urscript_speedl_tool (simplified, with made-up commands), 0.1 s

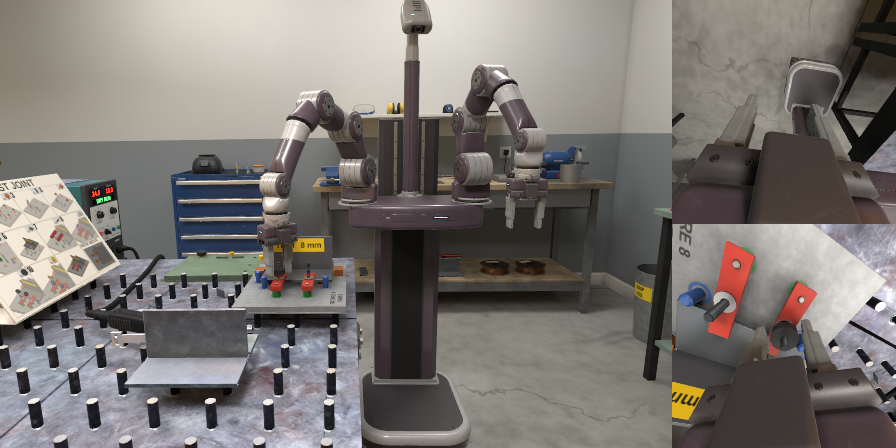R -158 352 1166, 0 100 -1, -80 -1 -60, 44. L 512 250 1225, 0 100 1, -100 0 6, 65. Base. Camera 481, 0 19 98, 100 2 0

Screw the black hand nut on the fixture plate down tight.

right: speedl(in_tool([0.001, 0.000, 0.000, -0.03, -0.06, -2.20]), a=5)
right: rq_move(137)
left: speedl(in_tool([0.000, 0.000, 0.000, 0.00, 0.00, 0.00]), a=5)
left: rq_move(79)
set_base([0.000, 0.000, 0.00])
